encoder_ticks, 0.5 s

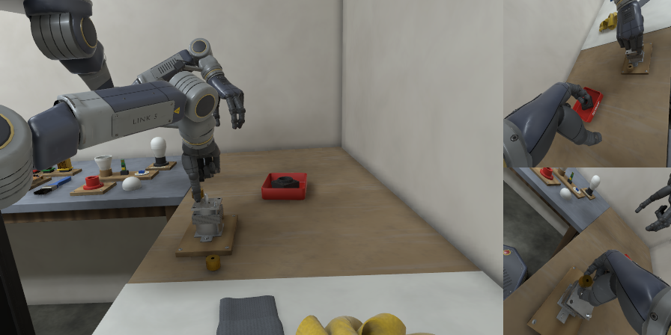R joints -15 55 -61 63 74 -72 -52, 360 210 96, 0 -2 -100, -43 90 -1, 14, tips 15 26 124, 15 67 126, 6 44 73, -9 40 65, -21 40 59. L joints 107 56 -60 92 85 -95 -52, 322 500 206, 0 0 -100, -88 48 0, 74, tips 15 -2 124, 24 -92 126, 6 -91 126, -10 -40 66, -21 -39 59. Torso joints 627. Base. Camera 692 -389 326, -31 91 -26, 95 30 -6
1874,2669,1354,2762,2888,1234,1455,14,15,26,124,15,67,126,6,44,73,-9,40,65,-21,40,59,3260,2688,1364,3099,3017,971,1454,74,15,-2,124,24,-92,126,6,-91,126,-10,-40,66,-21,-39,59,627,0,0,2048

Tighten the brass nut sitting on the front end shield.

1820,2713,1378,2648,2976,1154,1244,0,16,42,120,18,47,121,6,44,71,-10,40,64,-21,39,58,3260,2688,1364,3100,3017,970,1455,74,15,-2,124,24,-92,126,6,-92,126,-10,-40,66,-21,-39,59,627,0,0,2048
